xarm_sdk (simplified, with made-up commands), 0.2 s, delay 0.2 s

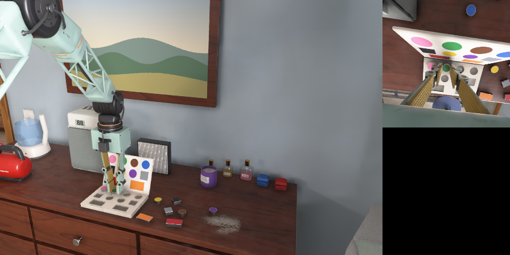R 912 135 44, 0 0 -100, 0 -100 0, 27. Camera 13 -477 660, 89 30 -33, 32 -95 1
arm.set_servo_cartesian([912.1, 134.6, 44.1, -179.9, 0.0, 0.0])
arm.set_gripper_position(131)

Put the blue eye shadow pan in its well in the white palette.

arm.set_servo_cartesian([912.1, 134.5, 50.0, -179.9, 0.0, -0.1])
arm.set_gripper_position(176)
